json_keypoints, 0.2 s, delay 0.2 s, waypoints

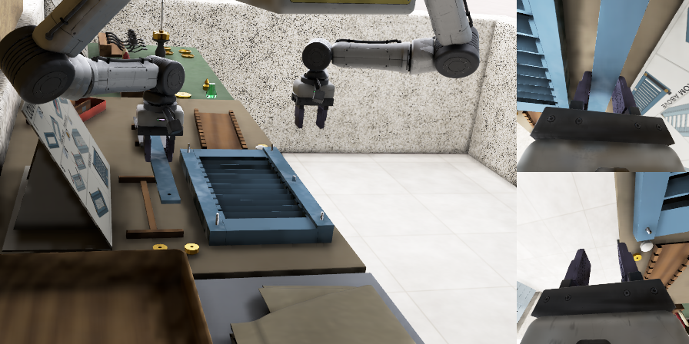R 333 -265 920, 0 0 -100, 32 95 0, 46. L 278 175 900, 0 0 -100, 31 95 0, 35. Base. Camera -997 763 1412, 78 -52 -36, -52 -85 9
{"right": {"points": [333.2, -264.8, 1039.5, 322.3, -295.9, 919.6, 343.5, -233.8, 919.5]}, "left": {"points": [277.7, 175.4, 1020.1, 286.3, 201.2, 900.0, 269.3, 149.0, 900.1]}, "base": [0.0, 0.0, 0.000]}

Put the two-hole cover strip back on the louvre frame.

{"right": {"points": [333.5, -265.8, 1039.4, 322.6, -297.0, 919.5, 343.8, -234.8, 919.4]}, "left": {"points": [245.2, 94.8, 1012.7, 248.4, 104.7, 892.7, 242.0, 85.3, 892.7]}, "base": [0.4, -0.3, 0.000]}
